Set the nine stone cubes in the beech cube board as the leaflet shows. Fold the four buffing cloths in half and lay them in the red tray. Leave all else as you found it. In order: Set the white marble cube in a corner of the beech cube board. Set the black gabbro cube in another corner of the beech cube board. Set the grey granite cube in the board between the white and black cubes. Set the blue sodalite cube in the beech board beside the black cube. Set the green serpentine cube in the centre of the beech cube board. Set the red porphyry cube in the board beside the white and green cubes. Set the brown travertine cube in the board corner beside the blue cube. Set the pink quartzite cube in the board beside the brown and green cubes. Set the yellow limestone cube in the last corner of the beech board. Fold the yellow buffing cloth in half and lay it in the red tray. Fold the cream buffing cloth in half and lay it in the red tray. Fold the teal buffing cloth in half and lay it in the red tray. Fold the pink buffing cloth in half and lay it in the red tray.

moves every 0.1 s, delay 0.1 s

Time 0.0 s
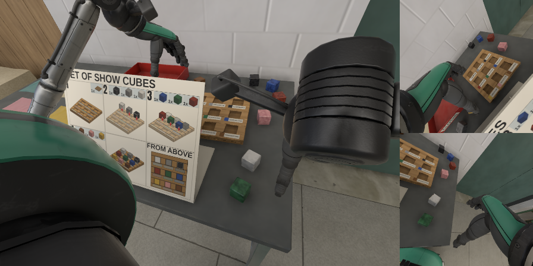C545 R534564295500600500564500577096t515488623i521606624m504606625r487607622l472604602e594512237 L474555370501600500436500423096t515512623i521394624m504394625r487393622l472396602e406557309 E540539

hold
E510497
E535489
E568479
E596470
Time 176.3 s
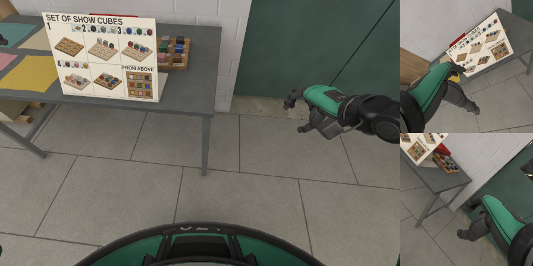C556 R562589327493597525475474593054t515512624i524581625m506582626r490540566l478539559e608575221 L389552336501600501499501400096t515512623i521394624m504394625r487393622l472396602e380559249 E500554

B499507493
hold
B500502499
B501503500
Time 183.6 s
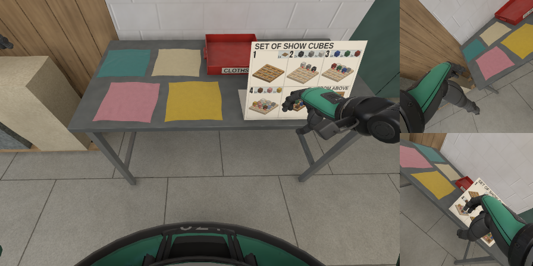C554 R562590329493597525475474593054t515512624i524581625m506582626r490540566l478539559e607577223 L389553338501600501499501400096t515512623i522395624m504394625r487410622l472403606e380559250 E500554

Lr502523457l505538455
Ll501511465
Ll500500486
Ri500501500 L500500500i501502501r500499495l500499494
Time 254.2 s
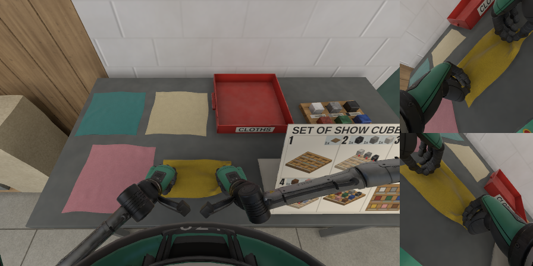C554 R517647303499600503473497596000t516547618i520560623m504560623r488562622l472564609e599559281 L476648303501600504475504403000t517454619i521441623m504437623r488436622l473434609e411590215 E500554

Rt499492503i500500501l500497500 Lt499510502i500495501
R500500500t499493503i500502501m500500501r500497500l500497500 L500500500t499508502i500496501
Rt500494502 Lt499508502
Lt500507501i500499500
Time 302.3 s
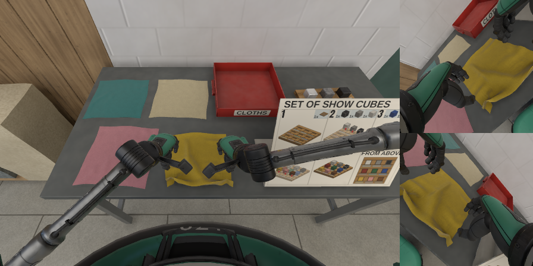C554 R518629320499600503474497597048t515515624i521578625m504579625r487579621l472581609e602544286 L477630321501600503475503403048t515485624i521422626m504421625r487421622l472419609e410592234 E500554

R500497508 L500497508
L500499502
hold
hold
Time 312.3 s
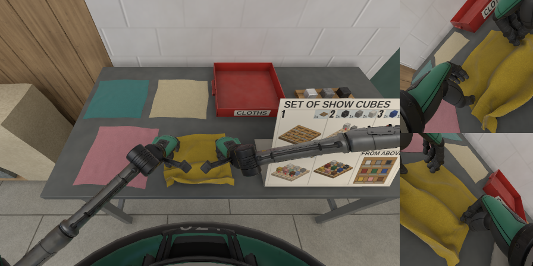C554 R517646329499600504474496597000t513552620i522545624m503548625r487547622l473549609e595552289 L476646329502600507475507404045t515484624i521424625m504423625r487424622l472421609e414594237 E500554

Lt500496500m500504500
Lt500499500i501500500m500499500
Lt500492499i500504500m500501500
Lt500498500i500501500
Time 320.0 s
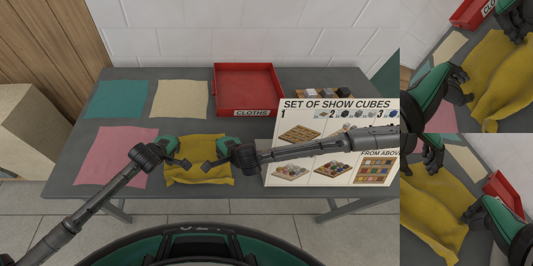C554 R517645329499600504474496597000t513552620i522545624m503549625r487547622l473549609e595551289 L476647330502600505475505403035t515479624i521429625m504429625r487428622l472426609e414594238 E500554

Rt501498500i501499499m501499498 Lt500496500
Rt500491502i502502501m501499500
R500499501i501503501 L499503502
Ri501503501 L499503504
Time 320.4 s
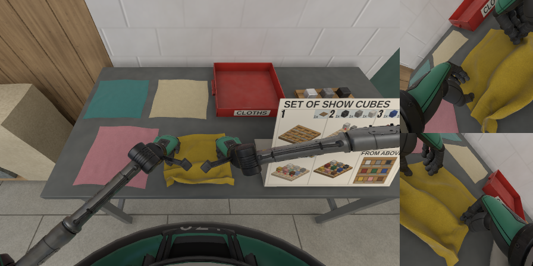C554 R517645329499600504474496597000t514550619i523547625m504550625r487551622l473553609e595551289 L476647330502600505475505403035t515479624i521429625m504429625r487428622l472426609e414594238 E500554

R500498501t498492501i502503501 L499504507t500495500
R500497501i502504501m500501500 L499505509
R499497501t497492501 L498505509500500501500t500491499
R499497502i502505502 L498506510t500487498
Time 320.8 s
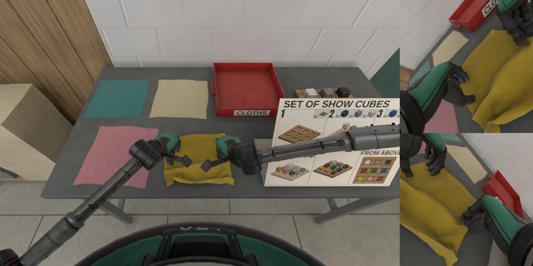C554 R517644329499600504474496597000t514548618i523546624m504549625r487551622l473553609e595551290 L476647332502600504475504403041t516486625i521429625m504429625r487428622l472426609e415594241 E500554

R499498502t496493501i503506502 L498506510t499485498
R500499502t496493501 L498506508t499482497
R500499501t496492501i503506502 L498506506t499479497
Lt499483498i500503500m500501500r500503500l500503500
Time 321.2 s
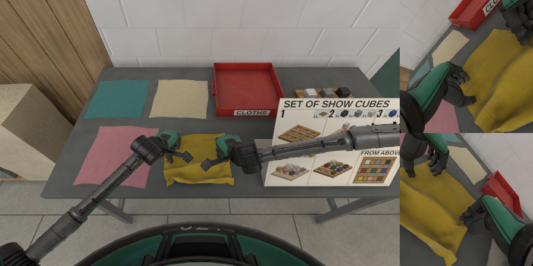C554 R517643329499600504474496597000t514548617i524546624m504548624r487551622l473553609e595550290 L476647335501600503475503403042t516486625i521429625m504429625r487428622l472426609e416595243 E500554

Lt500478496i500508498m500504499r500507500l500506500
Rt495494502 Lt502469492i500513496m500507498
Ri499500500 L498506503i500511497l500504500
Rt494485503i498501500m499504502 Lt499505501i500492502m500496501r500495500l500495500
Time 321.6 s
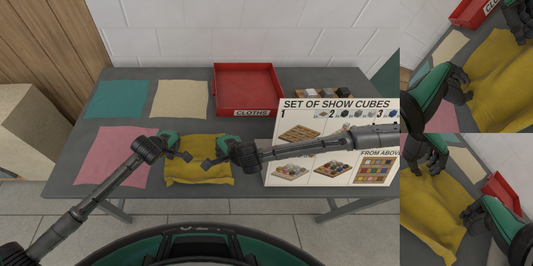C554 R517643329499600504474496597000t515545617i527552626m504547624r487551622l473553609e595550290 L476647335501600503475503403023t516473623i521437623m504433624r487433622l472431609e416595243 E500554

Rt494487503i498501500 L499503500t498518505i500487503m500492502
R499500500t496490502i498501500m500502501 L499504500t498521505i500484504m500490503
Rt500497502i499502501 L498506500t499517503i500487502m500493502
Rt502499502 Lt499518504i500490502
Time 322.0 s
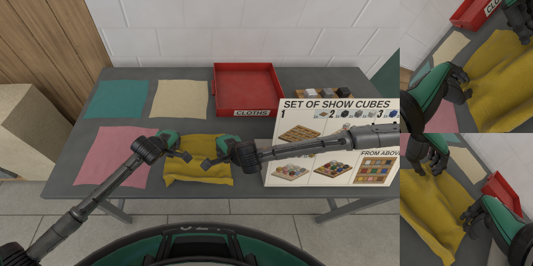C554 R517643329499600504474496597002t509533620i523549625m503551626r487551622l473553609e595550289 L476648336501600505474505403021t516467622i521432624m504429625r487429622l472427609e416595243 E500554

Rt503501502i499502501m500499500 L498507499t498519503i500491501
Ri499500500 Lt498520503
Rt502502501 Lt498520502i500502500m500502500
R500500500t502502501i500496499m500496500r500496500l500496500 Lt498521502i500506499
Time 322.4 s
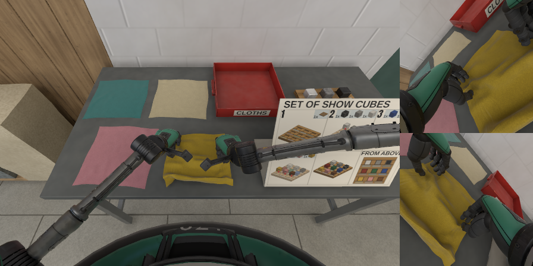C554 R517643329499600504474496597003t512532622i522551626m504550626r487551622l473553609e595550289 L476647337501600505474506403033t516472623i521422626m504425626r487428622l472426609e416595243 E500554

Rt502502501 Lt498522502m500503499
Rt501502501 Lt498523502
Rt501503501i499499500 Lt498524502i500501500
Rt501504501 Lt497524501i500501500
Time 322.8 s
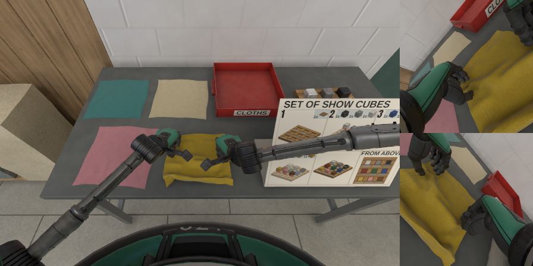C554 R517643329499600504474496597000t513535624i522547625m504547626r487547622l473549609e595550289 L476647337501600506475506403030t516473624i521428625m504428625r487428622l472426609e417595243 E500554

Rt501505500 Lt497525501
Rt501506500 Lt497525501
Rt501507500
Rt501507500 Lt498524500
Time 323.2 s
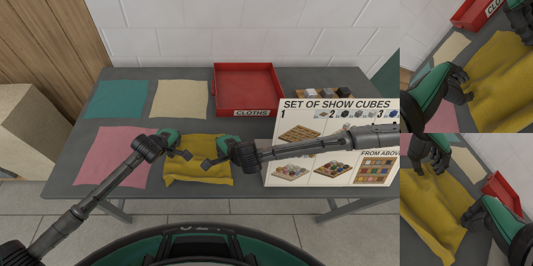C554 R517643329499600504474496597000t514537625i521547625m503547626r487547622l473549609e595550289 L476647337501600505475506403032t515476624i521429625m504429625r487428622l472426609e417595244 E500554

Rt501508499 Lt498523500
Rt502510498i500496499m501498499
Rt503519493i499491496m501495497
Rt504528487i498485493m501492495
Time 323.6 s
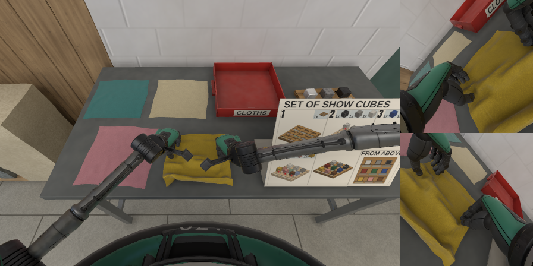C554 R517643329499600504474496597000t514540626i521549625m504548627r487547622l473549609e595550289 L476647337501600505475505403035t515479625i521429625m504429625r487428622l472426609e417595244 E500554

Rt504530485i497483492m501491494 Lt498520500
hold
Rm502491495
Rt502497501i500501500m501503500r500504500l500502500 Lt499519500
Rl500504500 Lt499518500
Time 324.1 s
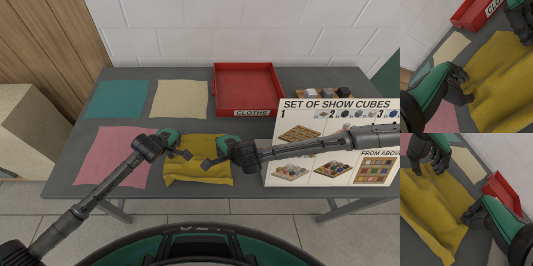C554 R517643329499600504474496597000t513546624i521549625m503548626r487547622l473549609e595550289 L476647337501600505475505403037t515480625i521429625m504429625r487428622l472426609e417595244 E500554

Rt501497500i500501500 Lt499517500
Rt501501499
Rt501503498i500498499m500499499 Lt499516500
Rt501504498 Lt499515501
Ri500498499 Lt499514501
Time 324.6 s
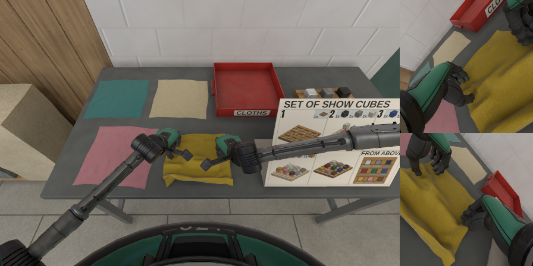C554 R517643329499600504474496597000t514542624i522551626m504550625r487551622l473553609e595550289 L476647337501600505475505403037t515481624i521429625m504429625r487428622l472426609e417595244 E500554

Lt499513501
R499498500t501498500i500503501m500504500r500505500l499505501 L497506495
R499495500t501487501i501514502m500512501r500512500l499513501 L497502495t499512501
R500492501t501480501i500519501m500517502r500516500l501514500 L498496496
R500491500t500482500i500518500m501513499r501511500l500512500 L498491498t500508500
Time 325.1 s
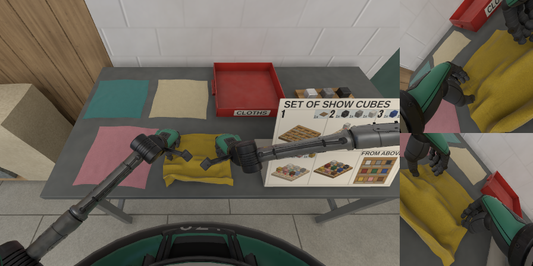C555 R517642329499600504474496597008t514536624i522559627m503558626r487559622l472562610e596550289 L476647336501600504474504403043t514486625i521429625m504429625r487428622l472426609e416594243 E500554

R500493499t500490500i499509499m500510499r500510500l501509499 L499492499t501496500
Rr500506500l500506500 L500497500t501489499
Ri499500499 Lt501488499
Rm500501500
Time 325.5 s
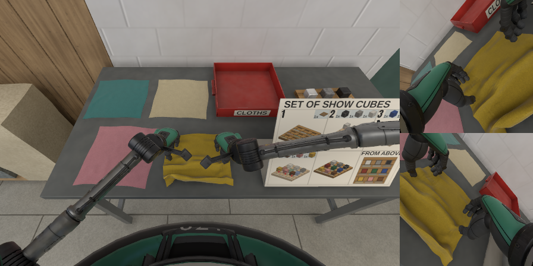C554 R517640329499600504474496597034t514522624i521572626m504571625r487571622l473573609e597549289 L476644335501600505475505403040t515484625i521429625m504429625r487428622l472426609e416594243 E500554

hold
hold
L501499499t500499500
L501497499
L501497499
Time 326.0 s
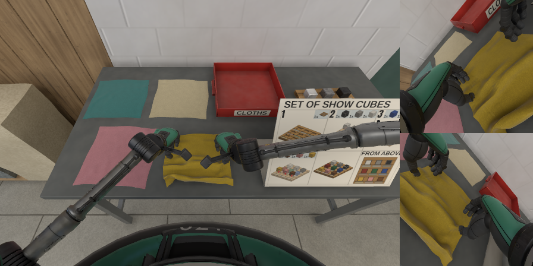C554 R517640329499600504474496597034t515522624i521572625m504571625r487572622l472574610e597549289 L476644335501600505475505403035t515478624i521429625m504429625r487428622l472426609e416594243 E500554

hold
hold
hold
R501497499 L500498504497500501500
R501493498 L500496508494500501500
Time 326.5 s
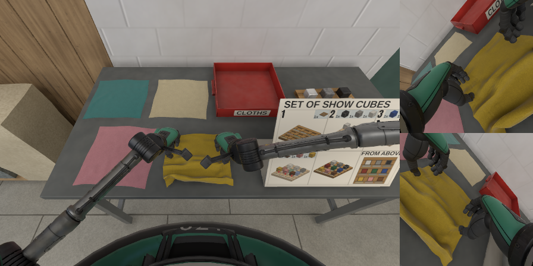C554 R517640329499600504474496597034t515522624i521572625m504571625r487572622l472574610e597549289 L476643335501600505475505403034t515478624i521429625m504429625r487428622l472426609e416594243 E500554

R501490499 L500495512491500502500
R500489498e503491501 L500495513490500502500
R500490498 L501495511491500502500
R501493499 L501496508494500501500
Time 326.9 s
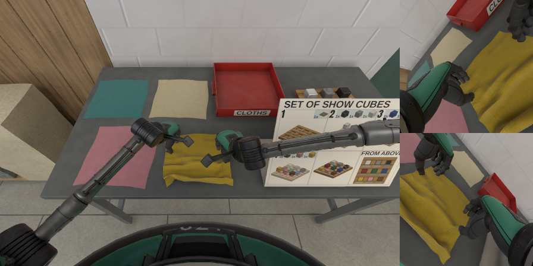C554 R517636328499600504474496597034t515522624i521572625m504571625r487572622l472574610e598546289 L476642339498600494475494403034t515478624i521429625m504429625r487428622l472426609e419594251 E500554

L500497504497500501500
R500499500
hold
hold
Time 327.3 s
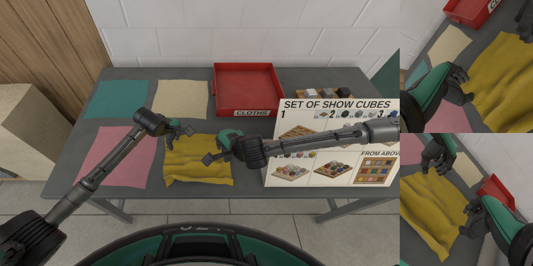C554 R517634328499600504474496597034t515522624i521572625m504571625r487572622l472574610e598545289 L476641341496599487475486404034t515478624i521429625m504429625r487428622l472426609e421593256 E500554

hold
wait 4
R500502499t500498500i500502500m500503500r500503500l500503500 L500500493502500499500t500502500i500497500m500497500r500497500l500497500
R501505499t500496500i500504500m500504500r500504500l500504500 L500500486504500499500t500504500i500496500m500496500r500496500l500496500
R501508498 L500500481506500499500
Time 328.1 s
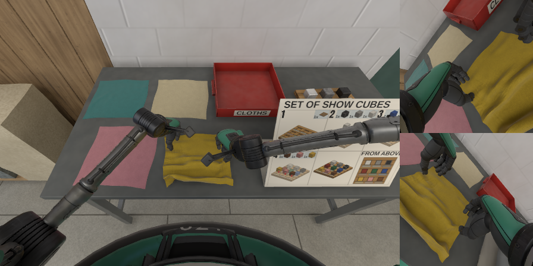C554 R517634328499600504474496597034t515522624i521572625m504571625r487572622l472574610e598545289 L476641341497599487475487404034t515478624i521428625m504429625r487428622l472426609e420593254 E500554

R501510498499499500500 L500501479507501498500
R500511499 L500501480507501498500
R500511499 L499501484507500498500
R500511499 L500502489506500498500
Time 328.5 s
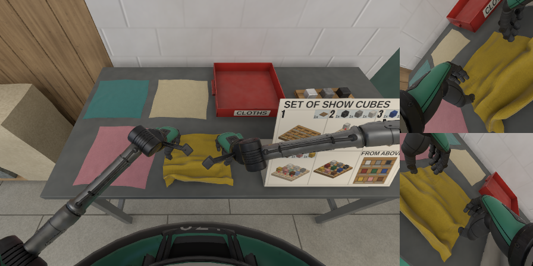C554 R518638328499600503473497596042t514518624i521575625m504575625r487576622l472577610e598548288 L476641333499600496474496404042t515482624i521425625m504425625r487425622l472423609e415594244 E500554

R500511500 L500504494506500499500
R500511500 L500508497
R500510500 L500512499
R500508501e496502502 L500512500
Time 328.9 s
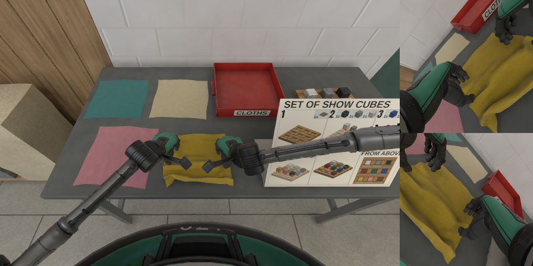C554 R518644327499600503473497596042t514518624i521575625m504575625r487576622l472577610e596551288 L476643329501600506474506404042t515482624i521425625m504425625r487424622l472423609e413594238 E500554

R500506500 L500510500
L500506500
R501502499500500499500t501501500
hold
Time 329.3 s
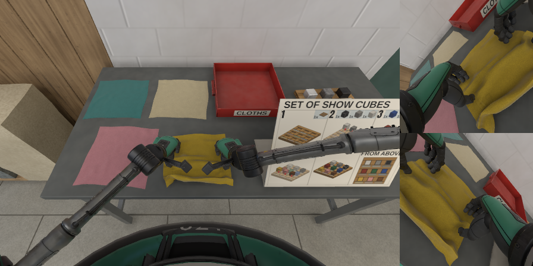C554 R518646328499600503473497596042t514518624i521575625m504575625r487576622l472577610e595551289 L476647329501600506474506404042t515482624i521425625m504425625r487424622l472423609e414594237 E500554

hold
Rt501500501
R500501500t501502501i500497500m500497500r500497500l500499500 Lt500496500i500502500m500502500r500504500l500503500
Rt501508500i500492500m500492500r500491500l500493500 Lt500491500i500508500m500508500r500506500l500509500
Rt501502500i500497500m500498500r500494500l500494500 Lt500498500i500503500m500502500r500505500l500505500
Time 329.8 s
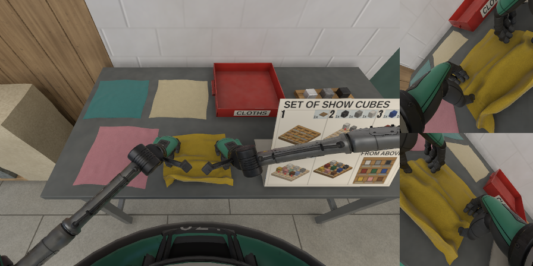C554 R518646328500600503473497596042t514519624i521575625m504575625r487576622l472577610e595551289 L476647329501600505474506404042t515482624i521425625m504425625r487425622l472423609e414594238 E500554

Rt501508499i500498500m500499500r500495500l500494500 Lt501492499i500501500r500503500l501503500
Rt502513498i500496499m500499499r500497500l500496500 Lt501487497i500503499m500501499r500503500l501502500
hold
Rm500497499r500498500l500498500
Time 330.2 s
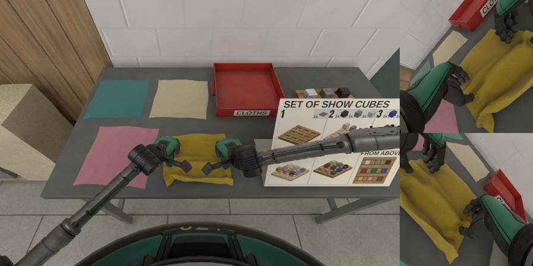C554 R518646327500600502473498596035t514521625i521571625m504571625r487568622l472570610e595551289 L476647329501600505474505404036t515480624i521429625m504428625r487430622l472429609e414594238 E500554

Rt501508499i500497500m500497500r500498500l500498500 Lt501495500i500502500r500502500l500501500
Rr500498500l500497500 Lm500501500
Rt501506499i500498500m500498500r500497500 Lt500498500i500502500m500502500r500502500l500502500
Rt500505499i500497500m500497500r500497500l500497500 Lt500497500i500502500r500502500l500503500
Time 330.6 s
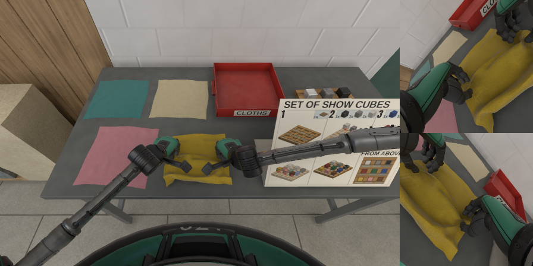C554 R518646327500600503473497596018t516532623i521565625m504567624r487565622l472567610e595551289 L476647329501600506474506404020t516467623i521433624m504431624r487434622l473431609e414594237 E500554

Rr500497500 Lt500497500i500502500m500502501r500502500
Rt500503499i500497499m500497500l501497500 Lt500497500i500502500m500502501r500502500l500502500
Rt500504499i500497499r500497500 Lt500497499i500503500m500503500r500502500l500502500
Rt500502500l500498500 Lt500496499m500503499r500503500l500503500
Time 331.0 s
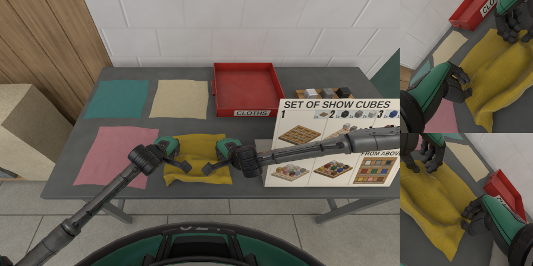C554 R518647327500600503473497596012t516536622i521563625m504564624r487562622l472564610e595552289 L476647329501600506474506404016t516465623i521435624m504433625r487436622l473434609e414594237 E500554

R500500500t500500501 Li500503499m500503499
Rt500498501i500501501l500499500 Lm500502500r500502500l500502500
Rt500497501r500499500l500498500 Li500501500
Rm500499501 Lr500501500l500501500
Rt499497501r500499500 Lt500501500r500501500l500501500
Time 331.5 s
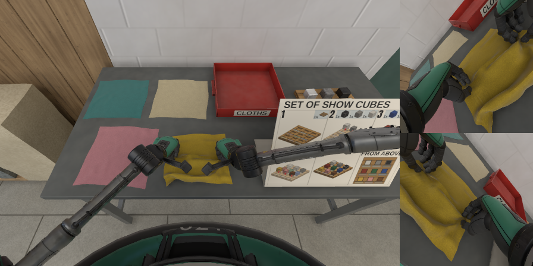C554 R518647327500600503473497596009t516537623i521560625m504563625r487559622l472560610e595552289 L476647329501600506474506404008t516461622i521439624m504437624r487439622l472438609e414594237 E500554

Rt499497501r500499500 Lt500502501r500502500l500501500
Rt500499501m500499500r500499500l500499500
Rt500503499i500497499m500498499r500499500 L500501500t500499500i500501500m500501500
Rt500504499m500497499r500499500 Ll500501500
Rt500504499r500499500l500499500 Lt500498500i500501500
L500501500t500498500i500501500m500501500
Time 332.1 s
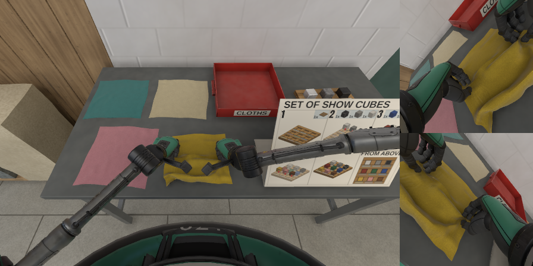C554 R518647327500600503473497596006t516538623i521558624m504560625r487557622l472559610e595552289 L476648329501600506474506404007t516461622i521440624m504438624r487441622l472439609e414594237 E500554

Ri500499500r500499500 Lr500501500
Rt500503499 Li500502500m500501500l500501500
Lt500498500m500501500
Ri500498500l500499500 Lm500502500r500501500l500501500
Lt500498500l500501500
Lt500497499i500502499r500502500l500502500
Rt500503499m500498500r500499500 Lm500501500
Li500502500
hold
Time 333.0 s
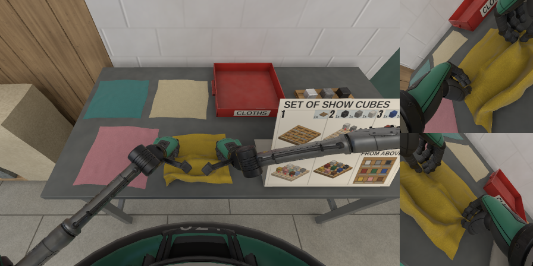C554 R518646327500600503473497596004t516539623i521558624m504560625r487555622l472557610e595552289 L476648329501600506474506404002t516459622i521442624m504441624r487444622l472442609e414594237 E500554

hold
Rt500503499 Li500501500m500501500
Lr500501500l500501500
Li500501500
Lt500497500
Lm500501500
Lt500497499i500502499
Lt500496499i500503499m500502500r500501500l500501500
hold
R500500500 L500500500
R500498500 L500499500r500501500
R500496501 L500496500l501501500
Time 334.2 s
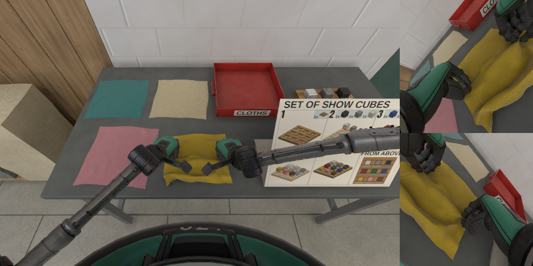C554 R518646327500600503473497596004t516540622i521558624m504560625r487555622l472557610e595552289 L476647329501600506474506404000t516458623i521442625m504443625r487446622l472444609e414594237 E500554

R500494501 L500494500i500504499
R500492500t500502500i500499500l501499500 L500493500
R500491500m500499500r500499500 L500492500
R500493500i500499500 L500493500
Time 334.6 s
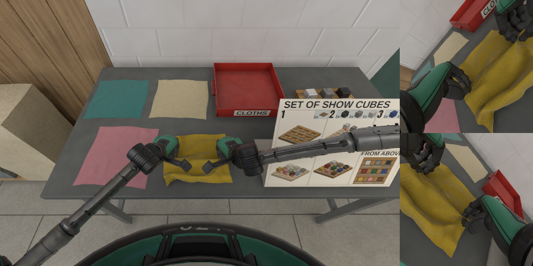C554 R518644327500600503473497596001t516542622i521557624m504558625r487555622l472557610e596550289 L476645329501600506474506404000t516458623i521443625m504443625r487447622l473445609e414594237 E500554

Rt500502500i500498500m500498500l500499500 L500496500m500502499
Rr500499500 Lr500501500
Ri500497499l500499500
Rt500503499m500498499r500498500l500498500 Lt500496499
Ri500497499 Lm500501500
hold
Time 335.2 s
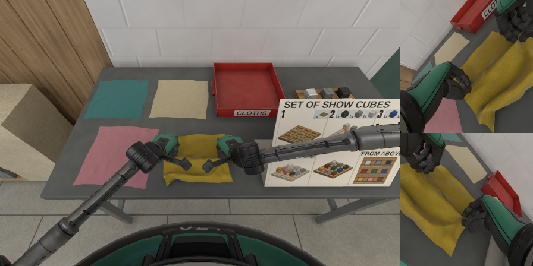C554 R518643327500600503473497596000t515542623i521556625m504556625r487553622l472555610e597550288 L476644329501600506474506404000t516458623i521443625m504443625r487448622l473445609e414594237 E500554

hold
Ll500501500
Li500504499m500502499
R499498500 L500498500
R499493501501500500500 L500494500
R500488502 L500488500
R501485502501501500500 L500484499e495498504
